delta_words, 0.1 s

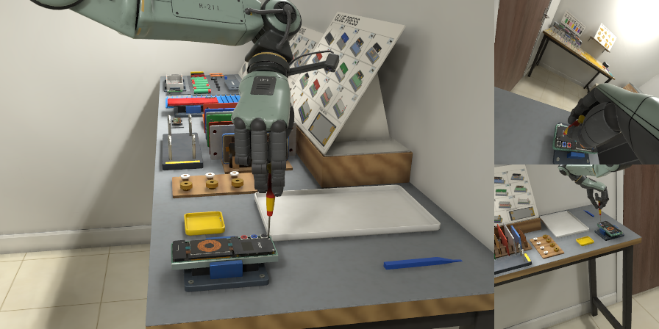R 35 290 701, -2 99 -11, -20 -11 -97, 1, tips 22 45 149, 32 67 150, 8 63 149, -14 50 71. Base. Camera 425, 0 35 94, 100 0 0

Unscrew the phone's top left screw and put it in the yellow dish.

R up 7 close 1t500505499i498494498m500500500r500500500 B500500500
